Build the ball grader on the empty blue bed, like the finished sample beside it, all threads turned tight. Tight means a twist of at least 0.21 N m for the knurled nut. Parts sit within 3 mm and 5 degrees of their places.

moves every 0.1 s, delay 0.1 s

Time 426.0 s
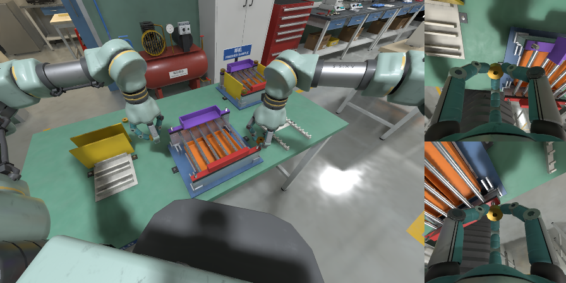C548 R542602342500600499585500448022t500481646i517509645m484509645e598531301 L456597337499600501536500593022t500520645i517491644m484492644e389543316

L570503444499478500500
L569503445499478499500
L564504448499479499500
L550509459499483499500
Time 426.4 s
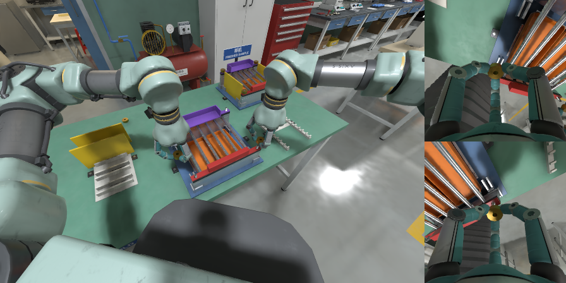C548 R542602342500600499585500447022t500481646i517509645m484509645e598531301 L478598319499600500513500599022t500520645i517491644m485492644e410546329

R500498498501500500500 L533513472500489500500
L516512486500494500500
R499498499 L506506493
hold
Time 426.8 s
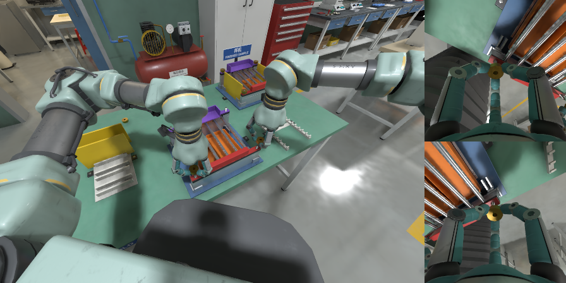C548 R542602342500600500585500447022t500481646i517509645m484509645e598531301 L486602312499600500503500600022t500520645i517491644m485492644e420550333

hold
Rt501523487m522483484 L500499499
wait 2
L500499499
R501499499 L499500499
hold
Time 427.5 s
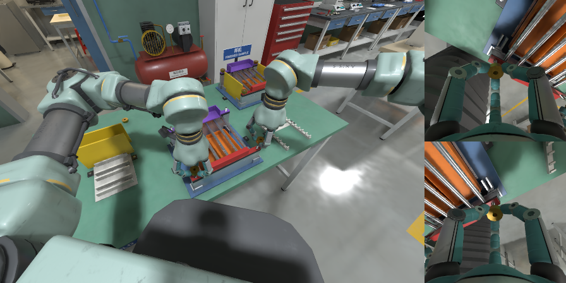C548 R542602342500600500585500447022t500481646i517509645m483509645e598531301 L487602312500600500503500600022t500520645i517491644m485492644e421551333

R502500499
hold
Lt500481490m521513487
hold
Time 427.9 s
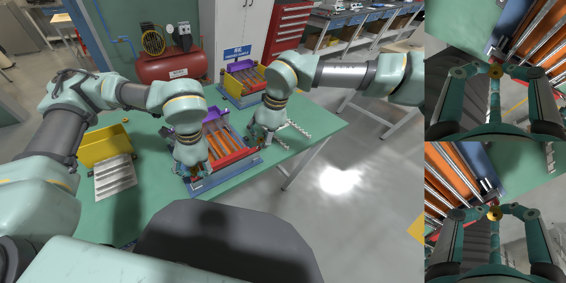C548 R543602342500600500585500447022t500481646i517509645m483509645e599531301 L486602312500600500503500600022t500520645i517491644m484492644e421551333

hold
R499498498 L500498499501500500500
R498498498 L501498498502500500500
R496498498 L501500498503500500500
R496498498501500501500 L501502498
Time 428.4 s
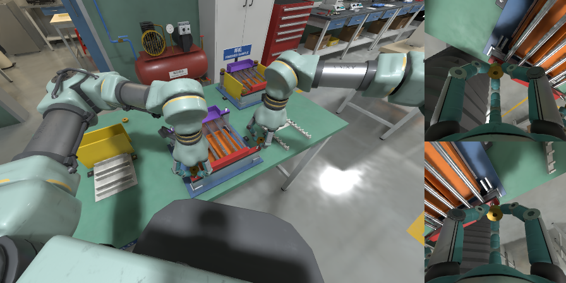C548 R542602342500600500585500447022t500481646i517509645m483509645e598531301 L486602312500600501503499600022t500520645i517491644m484492644e421551333

R496500498 L500504498
R498502498 L500505499
R499504498 L500505499
R500505498 L500505499
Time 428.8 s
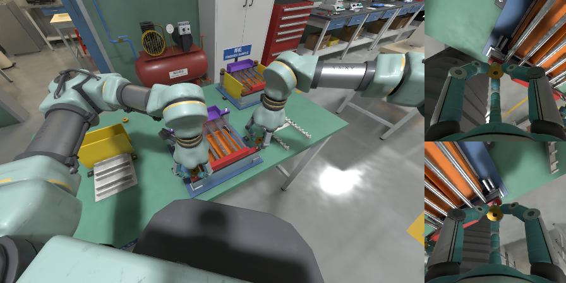C548 R541603342499600501585501447022t500481646i517509645m483509645e598532301 L486604312500600503503497600022t500520645i517491644m484492644e421552333

R500506498 L500505499
R500506498 L500505499
R500506499 L500505499
R500505499 L500506498
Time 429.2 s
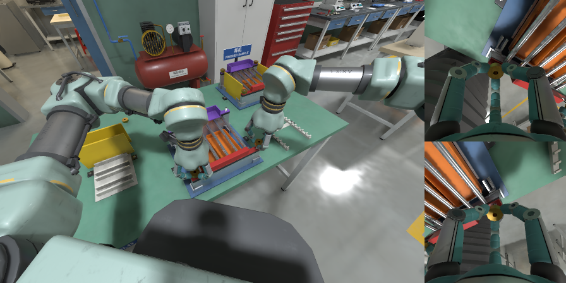C548 R541605342499600501585501447022t500481646i517509645m483509645e599533301 L486606312500600503503497600022t500520645i517491644m484492644e421553333

R500505499 L500505498
R500505499
R500504499
R500502499 L500499499
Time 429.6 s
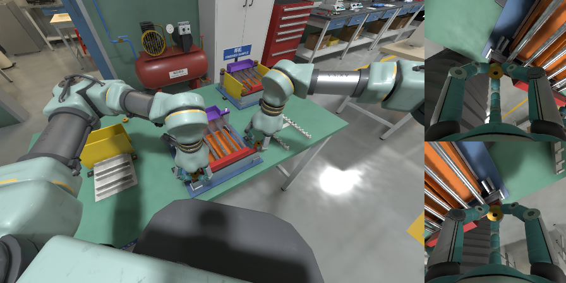C548 R541607342499600501585501447022t500481646i517509645m483509645e598534302 L486608312500600503503497600022t500520645i517491644m484492644e421554333

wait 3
Rt500512495i488491494m512491494 Lt500490495i489508494m511507494
Rt500501500i499500500m501500500 Lt500501500i499500500m501500500
Rt500499500i501501500m499501500 Lt500501500i501499500m499499500
Rt500498500i502501500m498501500 Lt500501500
Rt500498499i502501499m498501499
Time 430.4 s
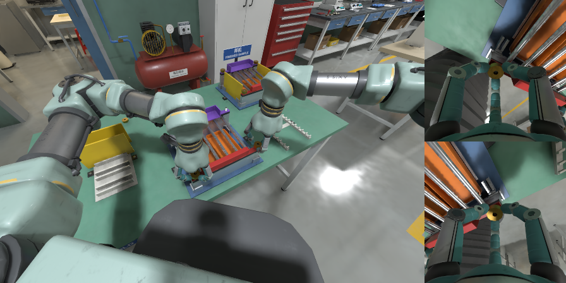C548 R541608342499600501585501447027t500478646i519510646m481510646e599535302 L487608312500600503503497600027t500523645i519490645m482490645e421554333

hold
Rm499500500
Rt500499500i501501500m498501500
R499494499t500498501i502501501m498501501 L500494500499500500500i499501500m501501500
R499483499499500499500i502502501m498502501 L500484500498500500500t500499500
R499479499499491499500 L500479501497494499500
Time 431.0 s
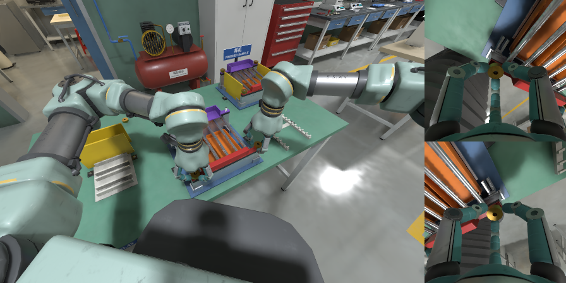C548 R541606342499600500585501447033t500475646i521512646m479512646e598534302 L486606312500600502503498600027t500523645i519489645m482490645e421553333

R499483499500476499500t500499500i501501501 L499484500498485499500
R500492499500463499500t500508500i494497501m506496500 L499492499499477500500t500496502i504498502m497497502
R500497499500455500500t500512500i491495500m509494500 L500497499500472500500t500492502
R501498499500453500500t500512500i490494500m510494500 L501498499500471500500t500491501
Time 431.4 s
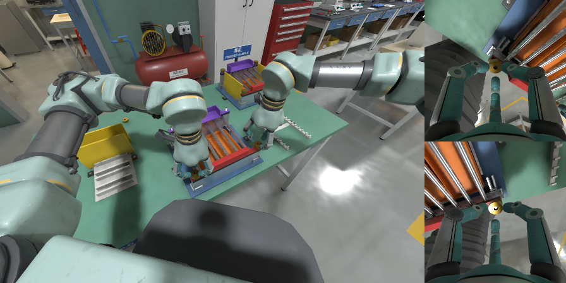C548 R541602342500600500598500479023t500481647i518510647m483510646e597530302 L486603312500600500481500598027t500518647i521489646m481489646e421553333

R501499499500452500500t500501499i498499499m502499499 L500499499500470500500t500501500i497501500m503501500
R500499499500452500500t500500499i498499499m502499499 L500499499500470500500t500503499i495503499m505503499
R500499499500451500500t500501500i499500500 L500499499500470500500t500497500i494503500m506504500
R500499499500451500500i498499500 L500499499500470500500t500496500i491505500
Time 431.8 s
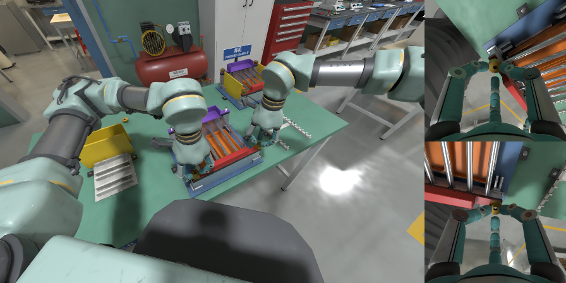C548 R541603342500600500594500533014t500485646i513508646m487507646e596528301 L486603312500600500449500586020t500517646i517490646m484491646e421556333

R500499499500451500500i499499500 L500499499500471500500t500496500i497502500m503502500
R500498499500452500500 L500499499500471500500t500498500i496502500m504503500
R500498499500452500500 L500499498500470500500i499500499m501501499
R500499499500452500500 L500499499500470500500m501500500
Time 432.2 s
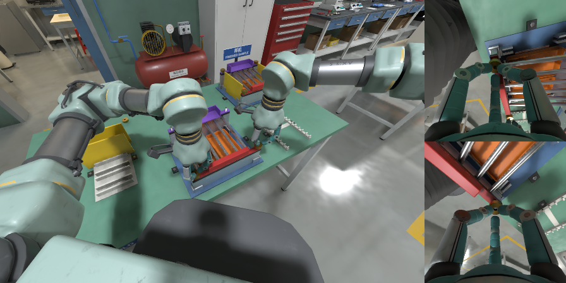C548 R541602342500600500567500574012t500487646i512507646m487507646e596527301 L486603312500600500426501567011t500512646i513493646m488493647e421558333

R500499499500451500500 L500499499500470500500i499500500m501500500
R500499499500451500500 L500499499500470501500
R500498499500451500500 L500499499500470500500
R500500498500452500500 L500500498500470500500i498501500m502501500
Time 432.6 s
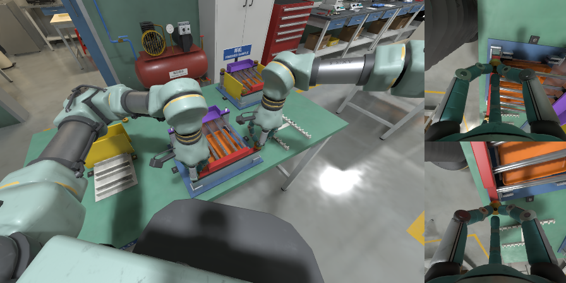C548 R541602342500600500511500599012t500487646i512507646m487507646e595525301 L486603313500600500406500534010t500512647i512493646m489493646e423562333

R500502498500452500500 L500502498500470500500t500499500i499501500m501501500
R500505498500473500500 L501504498500489500500
R500507499500511500500 L501507499500521500500i499501500m501501500
R500507499500546500500 L501507499500552500500
